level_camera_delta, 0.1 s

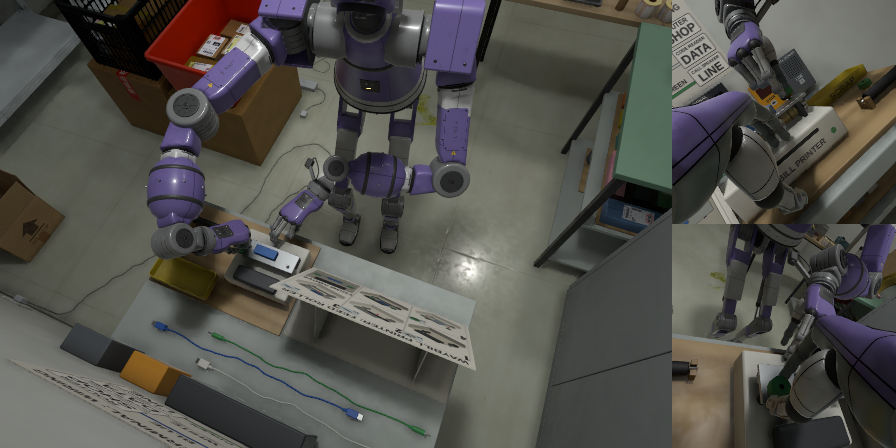R -302 975 438, 2 100 0, 81 -1 59, 11, tips 16 28 124, 15 64 125, 7 45 63, -10 42 56. L -198 1034 497, -36 85 -38, 59 52 62, 60, tips 15 -9 124, 24 -85 126, 6 -84 125, -10 -40 66. Base. Camera 1086, -5 89 45, 100 6 0

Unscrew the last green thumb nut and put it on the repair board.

R499498500500496502489t500511497i502489497m500500500r500500500 L501507500502500498485t500500500i500500500m500510500r500500500 B500500500
